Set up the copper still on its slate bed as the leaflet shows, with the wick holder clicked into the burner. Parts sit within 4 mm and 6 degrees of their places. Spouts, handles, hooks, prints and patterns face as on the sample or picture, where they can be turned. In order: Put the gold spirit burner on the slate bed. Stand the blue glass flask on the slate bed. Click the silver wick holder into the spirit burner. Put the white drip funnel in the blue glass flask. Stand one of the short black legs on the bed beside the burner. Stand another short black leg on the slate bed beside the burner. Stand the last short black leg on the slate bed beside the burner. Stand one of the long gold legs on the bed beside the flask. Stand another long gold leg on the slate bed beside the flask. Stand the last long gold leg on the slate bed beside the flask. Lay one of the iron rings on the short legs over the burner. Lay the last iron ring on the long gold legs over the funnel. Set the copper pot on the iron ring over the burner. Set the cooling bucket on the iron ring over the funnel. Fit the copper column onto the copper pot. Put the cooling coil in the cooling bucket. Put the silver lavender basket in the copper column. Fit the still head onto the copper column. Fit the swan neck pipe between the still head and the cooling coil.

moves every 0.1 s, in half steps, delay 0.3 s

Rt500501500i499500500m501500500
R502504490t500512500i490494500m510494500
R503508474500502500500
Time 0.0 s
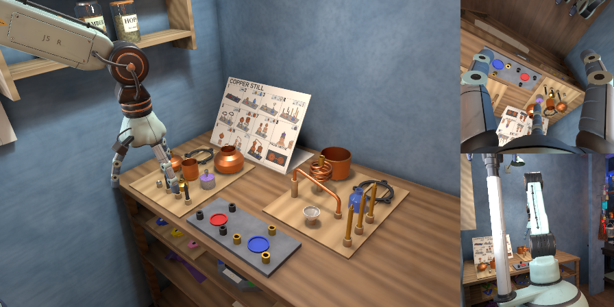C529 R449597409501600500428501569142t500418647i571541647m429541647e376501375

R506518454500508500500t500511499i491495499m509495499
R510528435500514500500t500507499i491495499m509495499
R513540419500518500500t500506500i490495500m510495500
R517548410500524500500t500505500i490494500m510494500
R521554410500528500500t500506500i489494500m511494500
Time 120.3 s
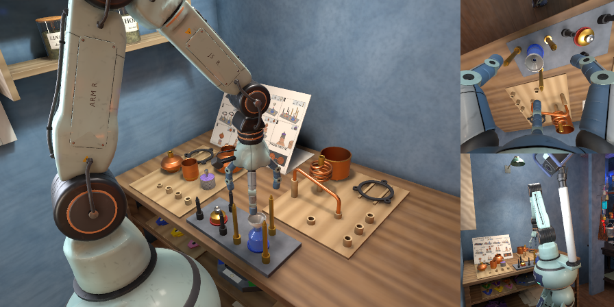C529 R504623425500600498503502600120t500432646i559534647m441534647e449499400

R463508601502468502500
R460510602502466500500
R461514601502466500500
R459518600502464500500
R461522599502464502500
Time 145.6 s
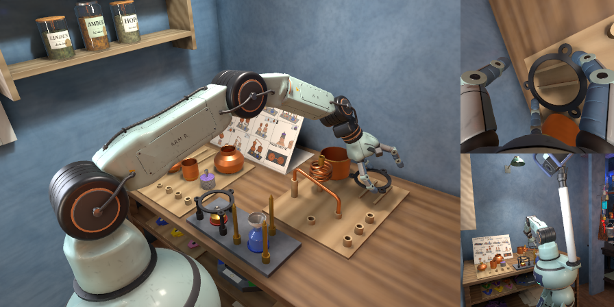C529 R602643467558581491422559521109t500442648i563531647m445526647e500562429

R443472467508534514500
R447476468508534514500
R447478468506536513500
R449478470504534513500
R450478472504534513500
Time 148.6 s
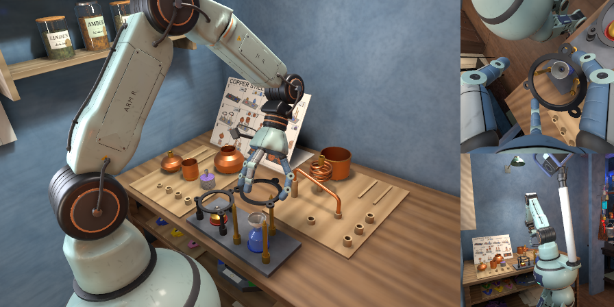C529 R507618417468580449543560568109t500442648i563531647m446526647e470513416

R500504500
hold
hold
hold
hold
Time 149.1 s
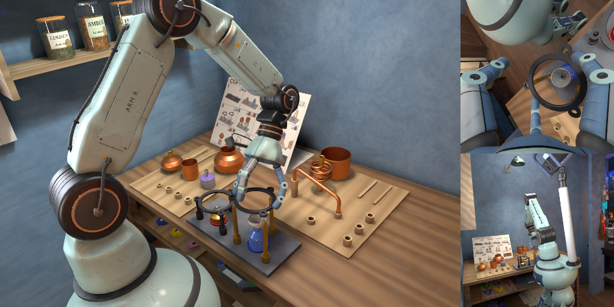C529 R505623416467580449544561566109t500442648i563531647m446526647e470514417

hold
hold
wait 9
R500504498
R500508498502500498500
R501510496504500499500
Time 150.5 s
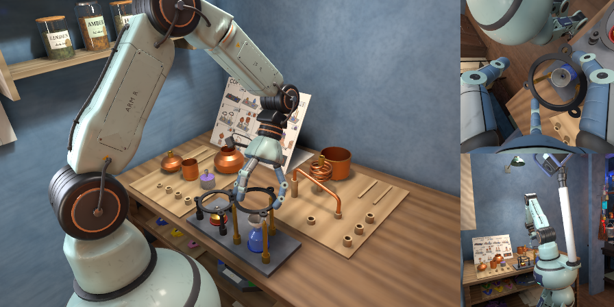C529 R505623416467580449544561566109t500442648i563531647m446526647e470514417

R503508496506500499500
R500508498504500499500
R500510500
R500512500
R500510500
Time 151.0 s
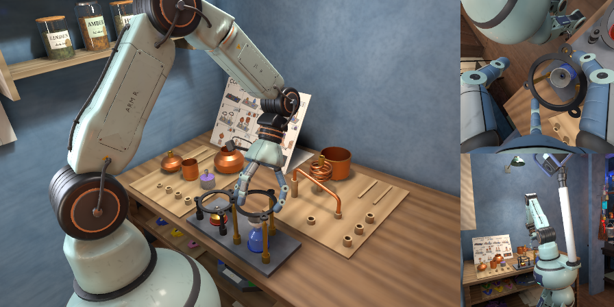C529 R505625415468581451544558568109t500442648i563531647m446526647e470514416

R500510500
R500510500
R500510500
R500508500
R500506500
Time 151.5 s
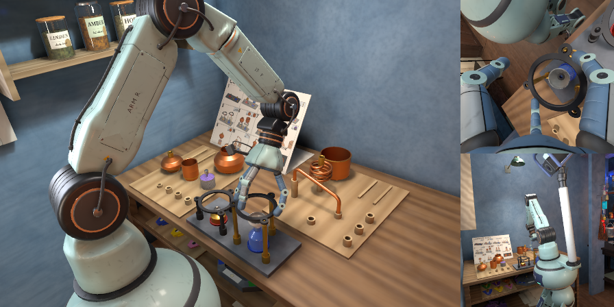C529 R505628415468581451544558568109t500442648i563531647m446526647e471515417

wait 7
Ri489497502m510498500
Ri500500501m496503500
Ri498499502m494503500
Rm494504499
Rm495504499
Ri500501501m497502500
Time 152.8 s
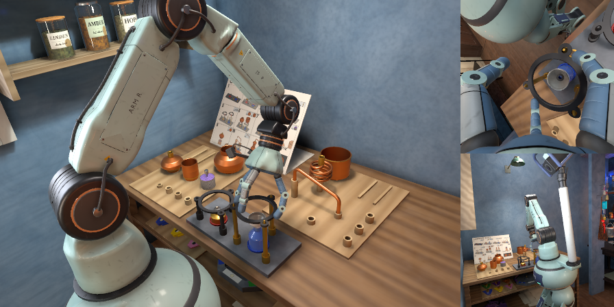C529 R505630415468582452544558568110t500442648i563531647m445526647e472516417

Ri503503500m499500501
Ri506504498m500500501
Ri506504498m499500501
Rm498501500
Ri502503499m498504500
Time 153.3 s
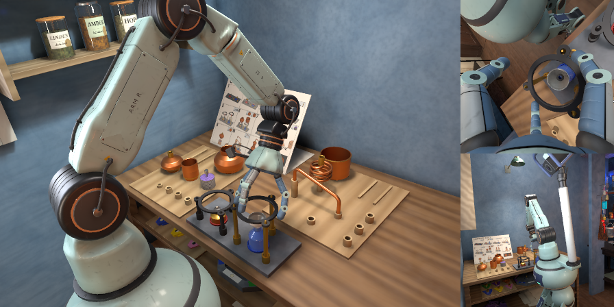C529 R505630415468582452544558568116t500442648i563532649m438530647e472516417

Ri500503500m498505500
Ri499503500m499505500
R500498500m499504500
R500488500
R500478500i500501500
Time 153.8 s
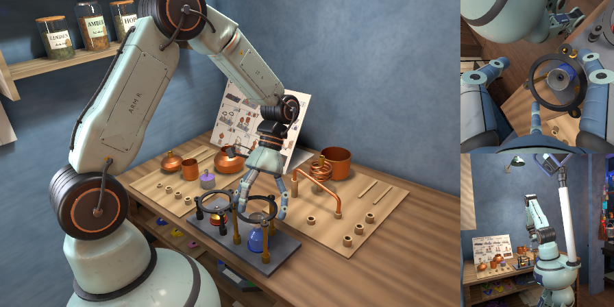C529 R505630415468582452544558568123t500442648i569536647m436533647e472516417

R500474500
R500478500
R500488500
R500496500
hold
